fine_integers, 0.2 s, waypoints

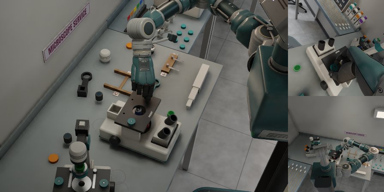R 416 -103 152, -1 1 -100, -21 98 1, 14, tips 18 27 125, 15 66 125, 7 45 69, -10 42 62, -21 40 56. Base. Camera 385 862 1186, 3 -68 -73, -99 -9 5
41589,-10315,15167,3289,-31137,-199,1383,1837,2672,12456,1508,6646,12534,680,4465,6935,-995,4169,6176,-2132,4038,5562,0,0,0

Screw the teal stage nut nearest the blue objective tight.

41604,-10305,15167,3285,-31138,-192,1309,666,2783,12400,2582,6489,12477,676,4459,6938,-1001,4166,6188,-2132,4043,5518,6,-11,0
